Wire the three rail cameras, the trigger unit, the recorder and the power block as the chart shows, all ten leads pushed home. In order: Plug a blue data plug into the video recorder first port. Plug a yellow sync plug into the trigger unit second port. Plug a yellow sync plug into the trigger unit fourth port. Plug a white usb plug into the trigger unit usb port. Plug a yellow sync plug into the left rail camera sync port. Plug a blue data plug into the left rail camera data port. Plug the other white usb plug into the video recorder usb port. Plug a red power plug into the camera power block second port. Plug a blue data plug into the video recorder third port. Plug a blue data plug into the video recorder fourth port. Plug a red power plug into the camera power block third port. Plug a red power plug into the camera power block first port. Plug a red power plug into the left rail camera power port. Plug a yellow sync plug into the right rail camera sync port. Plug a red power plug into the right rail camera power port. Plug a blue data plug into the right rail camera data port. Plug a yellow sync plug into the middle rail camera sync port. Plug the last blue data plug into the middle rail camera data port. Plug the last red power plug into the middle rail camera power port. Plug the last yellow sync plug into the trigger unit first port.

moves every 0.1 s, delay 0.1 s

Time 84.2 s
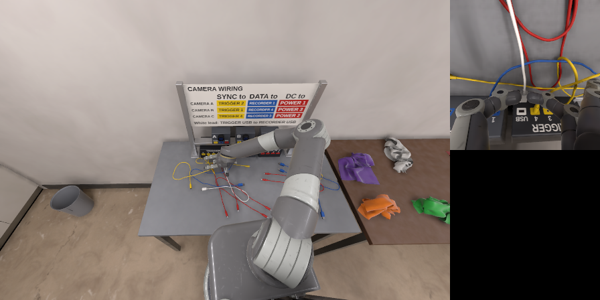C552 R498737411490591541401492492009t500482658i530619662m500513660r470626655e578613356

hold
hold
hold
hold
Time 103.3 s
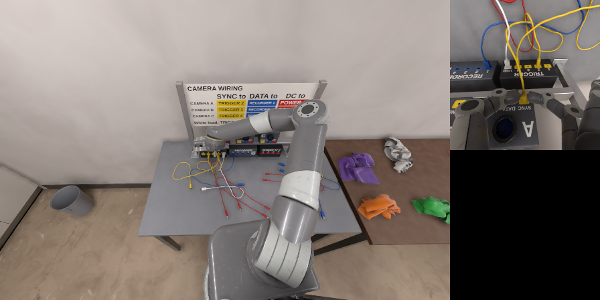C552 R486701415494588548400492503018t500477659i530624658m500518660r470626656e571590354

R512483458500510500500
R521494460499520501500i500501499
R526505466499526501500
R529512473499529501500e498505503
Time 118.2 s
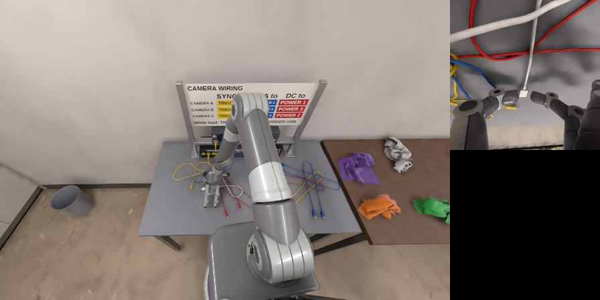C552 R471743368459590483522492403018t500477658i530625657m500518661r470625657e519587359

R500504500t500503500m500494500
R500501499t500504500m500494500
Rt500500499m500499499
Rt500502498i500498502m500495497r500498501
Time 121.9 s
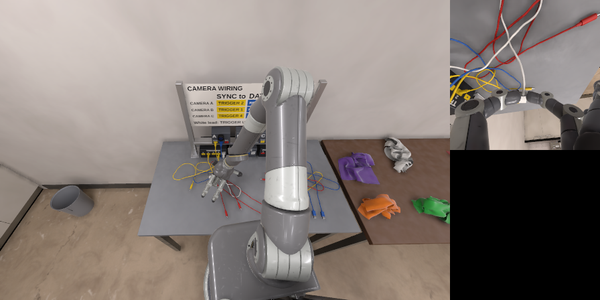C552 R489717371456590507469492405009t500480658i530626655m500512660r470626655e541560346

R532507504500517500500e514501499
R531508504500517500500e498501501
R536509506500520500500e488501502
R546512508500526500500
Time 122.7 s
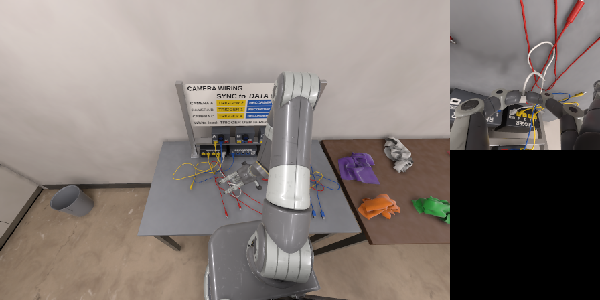C552 R528726378473590535413492452009t500480658i530626655m500512660r470626655e547565349

R551514516501529500500
R546515525501526500500
R533515536500519499500
R515513546500510499500
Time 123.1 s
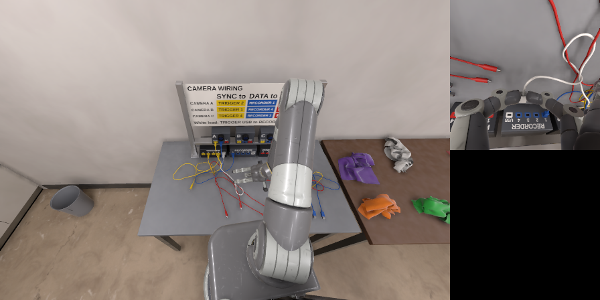C552 R548733389487589543401492488009t500480658i530626655m500512660r470626655e552572352

R503510548
R499507541500501499500
R499505531
R499503523
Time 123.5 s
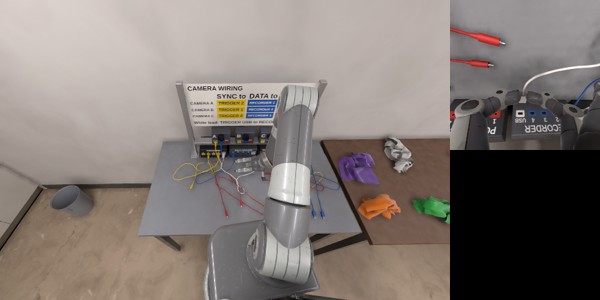C552 R549737407490590543401493492009t500480658i530626655m500512660r470626655e553578355

R499502514
hold
hold
hold
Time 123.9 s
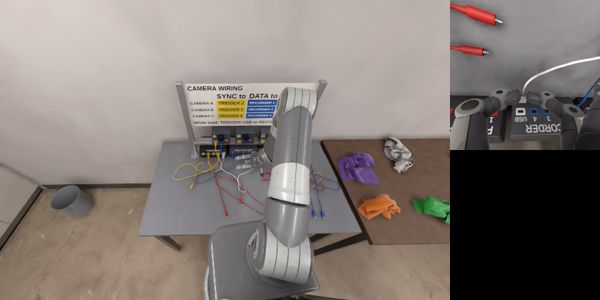C552 R549737411490590543401493492009t500480658i530626655m500512660r470626655e553580356

hold
hold
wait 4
R500498507
R501495514
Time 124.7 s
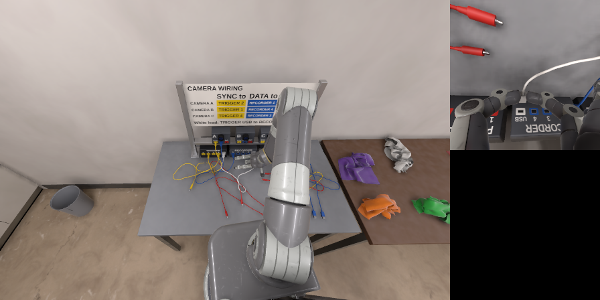C552 R549737412490590543401493492009t500480658i530626655m500512660r470626655e553580356

R501496516
R500497515500500499500
R500498512
R500499510
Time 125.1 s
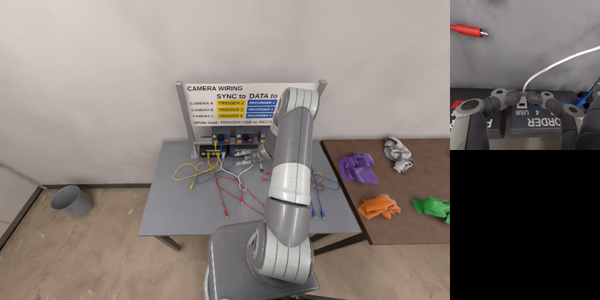C552 R549735419491590543401494491009t500480658i530626655m500512660r470626655e554580355

R501500508
R500500508500499500500
R500499506
hold
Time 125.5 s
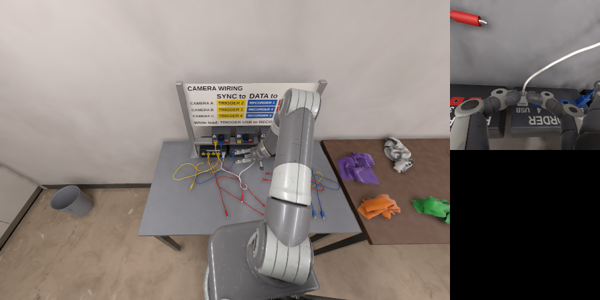C552 R549735421490590543401494491009t500480658i530626655m500512660r470626655e556581356

hold
hold
R500500506
R499500509501499500500
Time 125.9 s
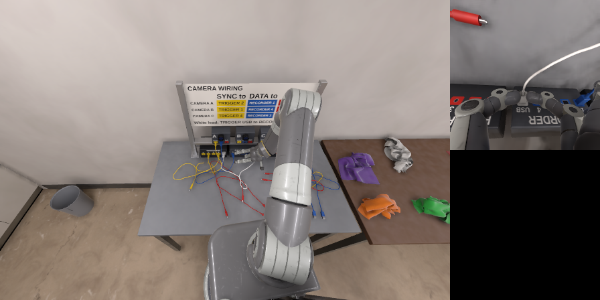C552 R549735421490590543401494491009t500480658i530626655m500512660r470626655e556581356

R499499511
R500499511500499500500
R500499508500499500500
Ri500499501
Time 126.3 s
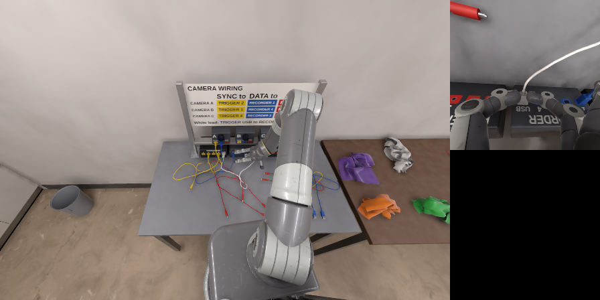C552 R549735423490590542401494490009t500481658i530626655m500512660r470626655e557582356

hold
hold
R500500504t500504498m500492497
R500500501t500500499i500501499m500499500
R500500500t500498500m500501500
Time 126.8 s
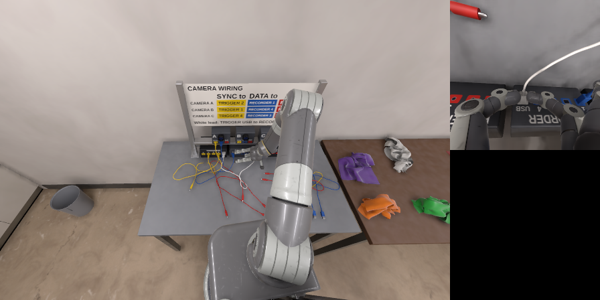C552 R549735422490590543401494490009t500480658i530625656m500512660r470626655e557582356

R500499499t500497500m500503500
R500496491t500495500m500505500
R501492481t500492500i500500501m500511500
R503483469500499500500t500496500i500499501m500509500r500499501
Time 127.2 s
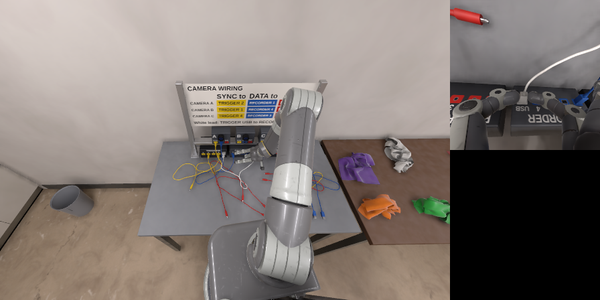C552 R550734418490590543401494489018t500476658i530627655m500517660r470626655e556579354

R505476462500497501500
R509481468500492501500
R512489478500486501500i500503497r500499501e545491479
R513494484500483501500
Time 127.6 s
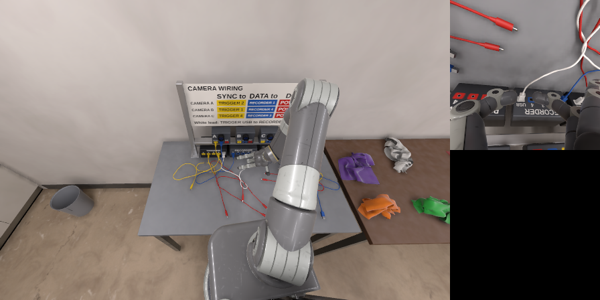C552 R553725404484590542403493478026t500474657i530622660m500524661r470625656e565569347

R511496489501486502500
R505499494500491502500i500504497
R503500499500494501500
R503501499500495501500i500501499
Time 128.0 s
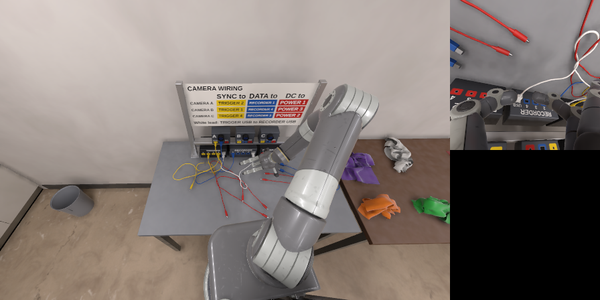C552 R556724401476589539408492462027t500474658i530625657m500524661r470625657e581571339

R502502497499495501500
R503501497500495501500
R506498501501496500500
R505498503502496500500e512505493
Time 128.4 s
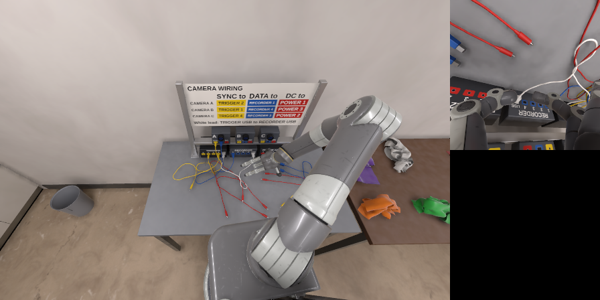C552 R557724401473589537411492456027t500474658i530625657m500524661r470625657e594576332

R503499502501496501500e496498503
R501501498499495501500e492497505
R503502496499495500500
R504501497500495500500
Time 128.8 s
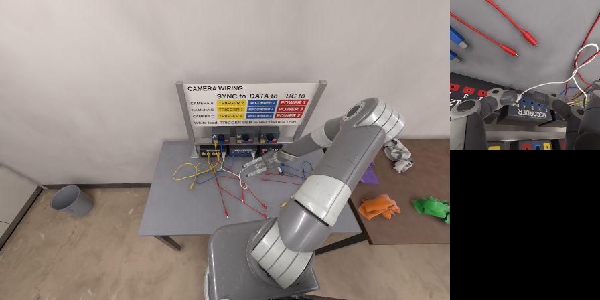C552 R559725400470588536414491449027t500474658i530625657m500524661r470625657e592575333

R504500498500494501500
R509500498500487501500
R516501496501477501500
R520501494500472502500
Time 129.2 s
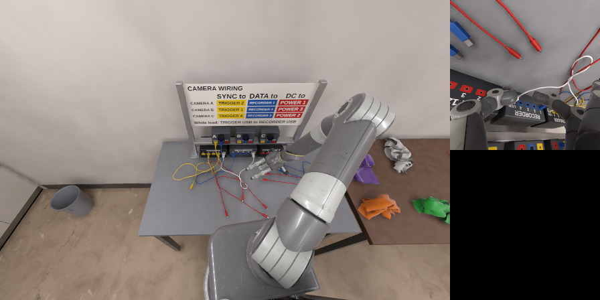C552 R563725399462588529427491432027t500474658i530625657m500524661r470625657e587574337

R521501493499470503500
R520503494499469502500
R519506494499470502500
R515512496499474502500
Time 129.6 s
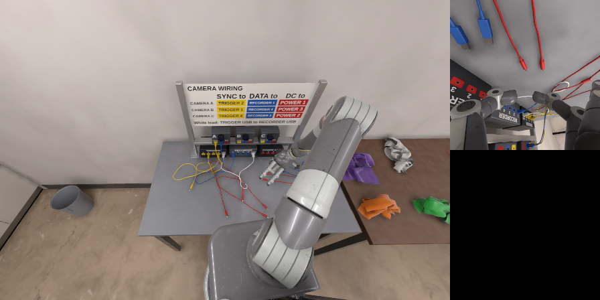C552 R572726396450586507466488407027t500474658i530625657m500524661r470625657e585582343

R509519498500479501500
R503522499500484500500
R500519500500489500500
R500512501500494500500
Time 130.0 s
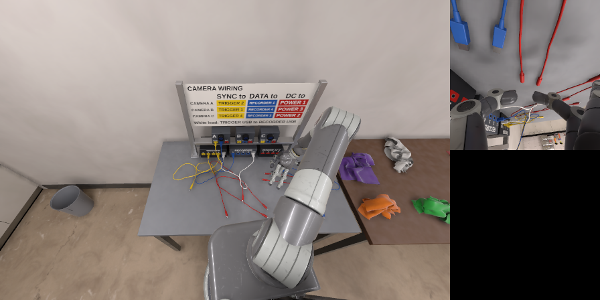C552 R574734394449586493492487401027t500474658i530625657m500524661r470625657e585594348

R500505501
hold
hold
hold
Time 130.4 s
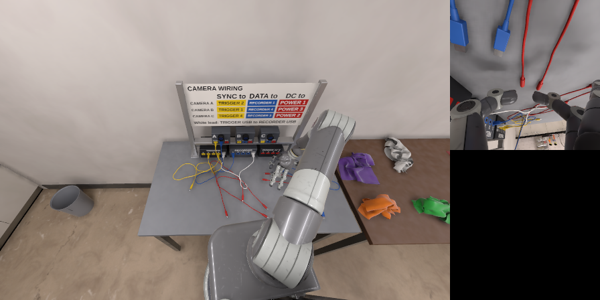C552 R574736395449586492494487401027t500474658i530625657m500524661r470625657e585596349

R500501500t500501500m500499499
R499507500t500505500m500494499
R497514501501501499500m500495500e503511502
R497518501m500495500e503512501
R499517500t500503500m500495500
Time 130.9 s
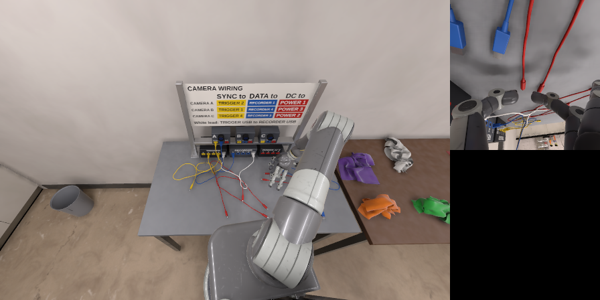C552 R573740395449586493493488401019t500478658i530625657m500519660r470625657e586600349

R500513500t500503500m500495500
R500510499t500503500m500495500
R500505500t500504500m500495500
Rt500504500m500495500
